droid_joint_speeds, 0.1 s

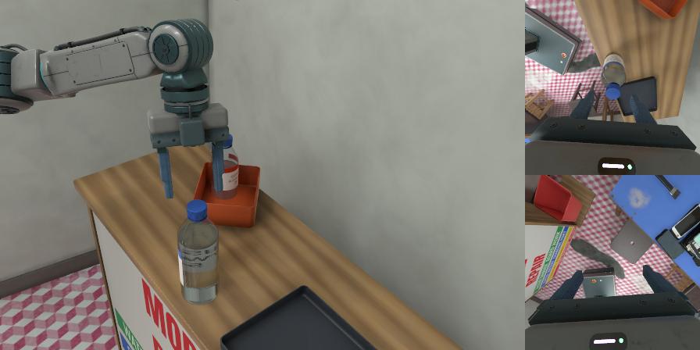R joints 48 0 68 0 -115 0, 725 -239 219, 0 0 -100, 0 -100 0, 110. L joints 16 53 99 67 -101 131, 527 494 232, 13 -22 -97, 87 50 0, 66. Torso joints 916. Camera 741 -41 667, -16 80 -58, 97 23 5

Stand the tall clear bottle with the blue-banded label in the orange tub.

[0.00, 0.00, 0.00, 0.00, 0.00, 0.00, 0.00, -0.04, -0.17, -0.06, -0.19, 0.04, -0.08, 0.40, 0.000]
